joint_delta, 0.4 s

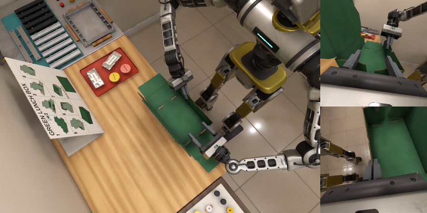R joints 52 54 -78 115 -93 48 -45, 358 -82 56, 0 64 -77, 100 4 4, 3. L joints 31 45 -56 83 -31 54 -110, 433 85 84, 8 -99 -8, -100 -8 -4, 72. Torso joints 477. Base. Camera 719 194 1038, -21 -29 -93, -81 58 0

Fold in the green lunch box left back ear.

R502498501495509505496497 L489494494483498506499480 B500500500
